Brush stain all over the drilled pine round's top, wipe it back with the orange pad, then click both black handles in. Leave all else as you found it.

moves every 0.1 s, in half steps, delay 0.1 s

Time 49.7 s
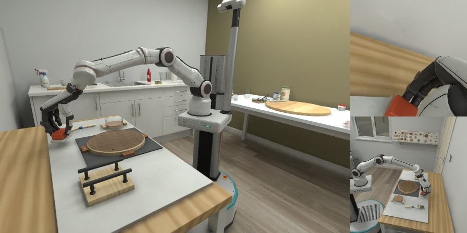C516 R375572445500600500400500497038t522536676i529595678m505595678r482594673l461592655e489488516

R553490529502538500500
R551496531504538498500
R551496531502538498500
R551496531502538498500
R551496529504538498500
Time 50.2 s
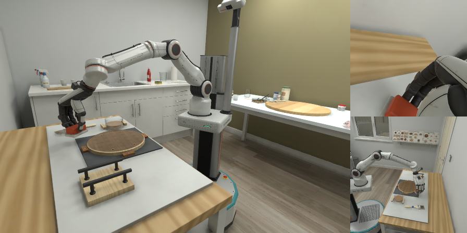C516 R388570453499600499405500533038t522536676i529595678m505595678r482594673l461592655e496480516

R553496529504538498500
R553496531504538498500
R551496531502538498500t500525493
R551496529502538498500
R549504529504538498500
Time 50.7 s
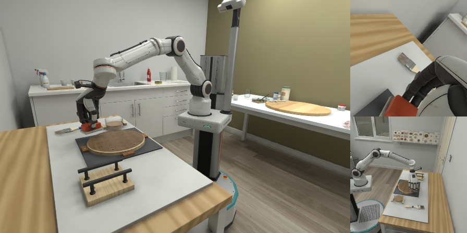C516 R402569461499600499423500564038t522536676i529595678m505595678r482594673l461592655e501476516

R547512528504534498500
R530528517502520498500
R511538507
R502528504
R500508502
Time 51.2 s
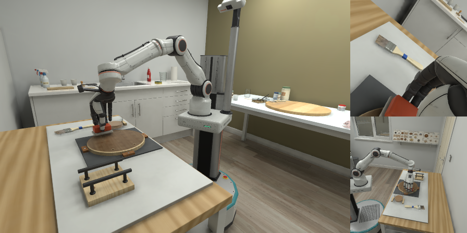C516 R409575465500600500438500578038t522536676i529595678m505595678r482594673l461592655e501477515

hold
hold
hold
hold
R494502484
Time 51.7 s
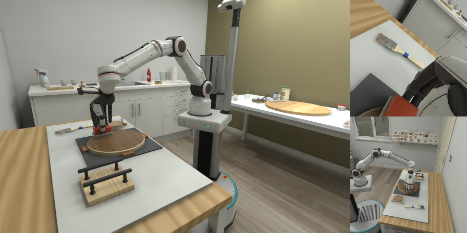C516 R409576465500600500438500578038t522536676i529595678m505595678r482594673l461592655e501478514

R481502452
R487502423t499525493r501496499
R509504407
R535504402
R553504407
